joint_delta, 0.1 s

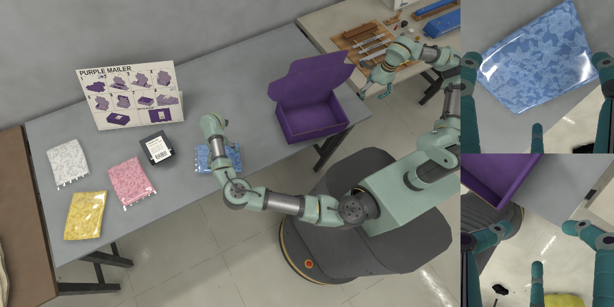R joints 111 48 -83 111 -118 133 -72, 425 -235 1015, 0 0 -100, -1 -100 0, 73, tips 0 -44 147, 38 22 147, -38 22 147. L joints 95 58 -92 73 -124 115 -138, 532 459 872, -2 -4 -100, -42 -91 5, 142, tips 0 82 147, 71 -41 147, -71 -41 146. Torso joints 248. Base. Camera 26 657 1978, 39 -20 -90, -46 -89 0

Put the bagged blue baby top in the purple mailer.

R500500500501500500500501t500500500i501500500m500500500 L445502515501513444529500t500501500i500500500m500500501 B500500500
